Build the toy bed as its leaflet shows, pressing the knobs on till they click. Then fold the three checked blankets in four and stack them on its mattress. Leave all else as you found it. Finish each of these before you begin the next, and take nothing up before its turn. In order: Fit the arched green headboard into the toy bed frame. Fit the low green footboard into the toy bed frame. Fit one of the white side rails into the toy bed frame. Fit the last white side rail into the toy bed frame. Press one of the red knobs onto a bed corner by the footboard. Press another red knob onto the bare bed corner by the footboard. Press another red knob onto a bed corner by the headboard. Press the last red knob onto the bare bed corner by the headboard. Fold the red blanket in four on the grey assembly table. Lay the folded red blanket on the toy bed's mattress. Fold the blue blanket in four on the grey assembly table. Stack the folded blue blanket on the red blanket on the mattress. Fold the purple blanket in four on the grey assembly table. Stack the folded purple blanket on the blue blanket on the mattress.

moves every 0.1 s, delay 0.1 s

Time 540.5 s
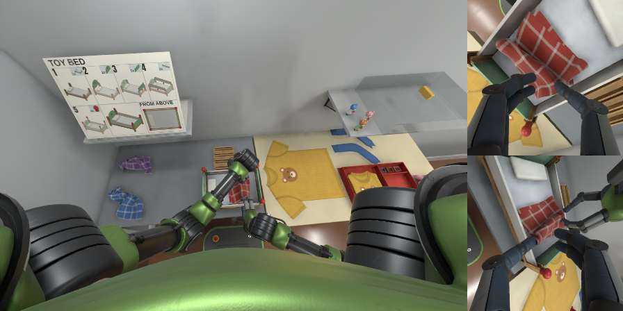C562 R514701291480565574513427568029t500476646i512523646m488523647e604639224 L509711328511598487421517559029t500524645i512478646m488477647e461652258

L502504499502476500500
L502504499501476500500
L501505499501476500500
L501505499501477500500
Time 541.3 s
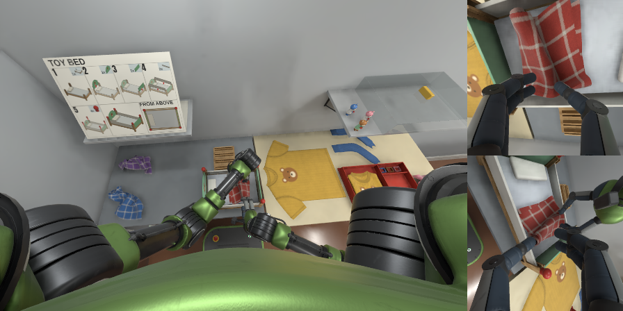C562 R514701291480565574513427568029t500476646i512523646m488523647e604639224 L510714328516599497402516514029t500524645i512478646m488477647e463651261

L502519499501483500500
L502520499500488500500
L502517499500492500500
L501513499
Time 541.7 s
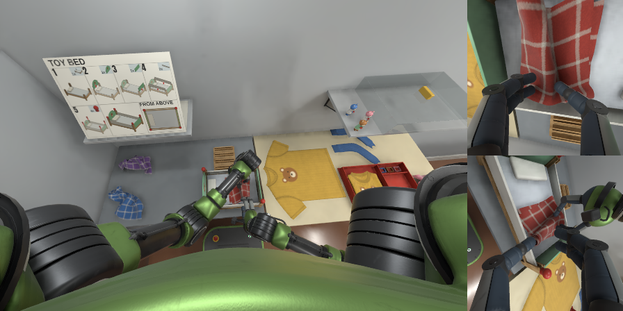C562 R514701291480565574513427568029t500476646i512523646m488523647e604639224 L511720328516599500401516497029t500524645i512478646m488477647e464650263

L500508499500497500500
hold
hold
hold
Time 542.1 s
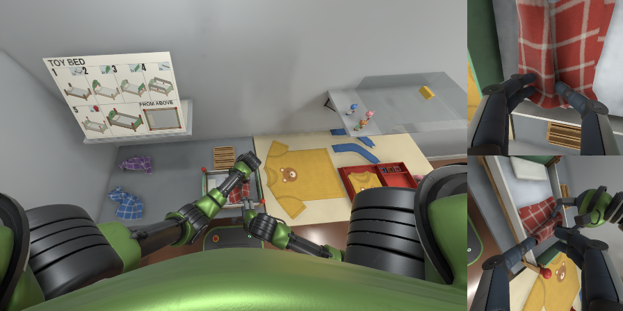C562 R514701291480565574513427568029t500476646i512523646m488523647e604639224 L511722328515599500401515493029t500524645i512478646m488477647e465650264

hold
hold
hold
L501499499t500496500i500504500m500505500
L502499499
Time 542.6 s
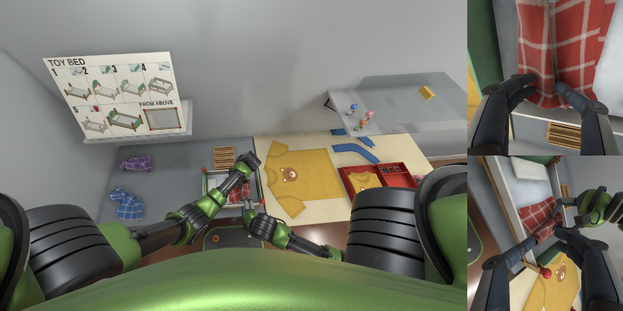C562 R514701291480565574513427568029t500476646i512523646m488523647e604639224 L511722328515599500401515493029t500524645i512478646m488477647e465650264

L503499499t500496500i500504500m500505500
L504500499t500496500i500504500m500505500
L504500500t500496500i500504500m500505500
L504500500t500496500i500504500m500505500
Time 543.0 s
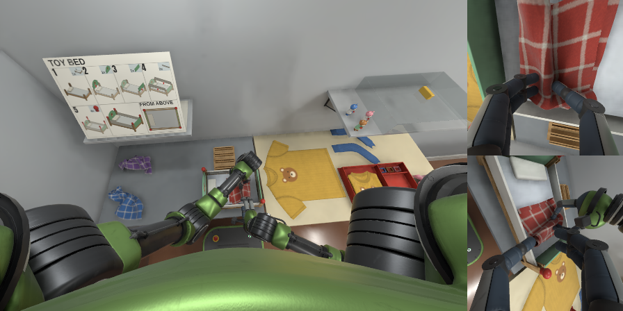C562 R514701291480565574513427568029t500476646i512523646m488523647e604639224 L512722328515599500401515493019t500519645i512483646m488483647e466650264

L504499500t500496500i500504500m500505500
L504499500t500496500i500504500m500505500
L504499499t500496500i500504500m500505500
L503499499t500495500i500504500m500506500
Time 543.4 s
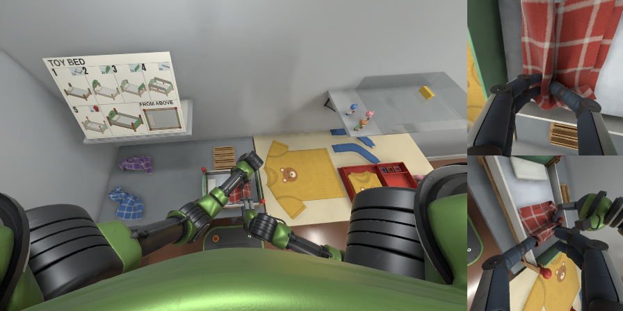C562 R514701291480565574513427568029t500476646i512523646m488523647e604639224 L514722328515599500401515493009t500514645i512487646m488489647e467649265

L503499499500500499500t500495500i500504500m500506500
L504499499501500497500t500495500i500504500m500506499
L505500499501500496500t500495500i500505500m500506499
L505500499501500495500t500495500i500505500m500506499
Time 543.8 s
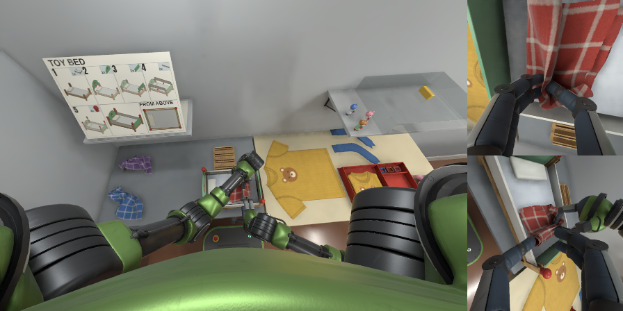C562 R514701291480565574513427568029t500476646i512523646m488523647e604639224 L515722328517599501402517493000t500510646i512491647m488494647e467649265

L505500500500500495500t500494500i500505500
L505500500500500495500t500498499i500506500
L505500500500500495500i500507499
L505500500501500495500t500493497i500504498
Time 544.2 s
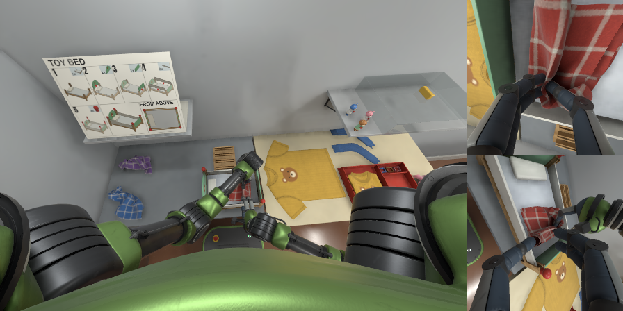C562 R514701291480565574513427568029t500476646i512523646m488523647e604639224 L517722328522598501403522493000t500510647i512494648m488495648e467649265

Lt500489496i500505497m500507497
Lt500486495i500507496m500509496
L500499499500500499500t500486494
hold
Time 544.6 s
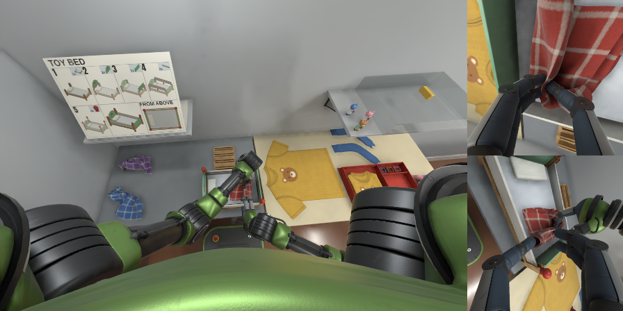C562 R514701291480565574513427568029t500476646i512523646m488523647e604639224 L519722329525597502403525493000t500509647i512494648m488495648e466650264

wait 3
L502501499500500502500t500490495i500506497m500508496
L504501499500500504500t500499497i500498498m500498498
L505502500500500505500t500509499i500489499m500488499
L505501500500500506500t500513499i500486499m500485499
